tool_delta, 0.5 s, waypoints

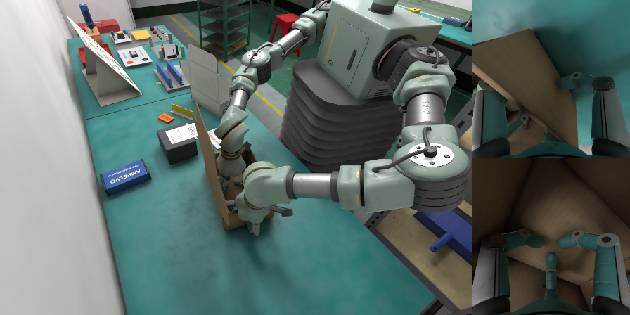R -3 657 497, -1 100 -1, 40 0 -92, 26, tips 0 -22 128, 18 11 128, -18 10 129. L 50 633 362, -8 97 23, 29 24 -93, 36, tips 0 20 130, 23 -19 133, -22 -18 132. Base. Camera 655, 2 72 69, 100 -3 0

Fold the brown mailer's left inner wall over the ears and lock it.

R502499510500501500509t500496504i505503504m496502503 L499505499500500500464t500482492i485516490m515516491 B500500500
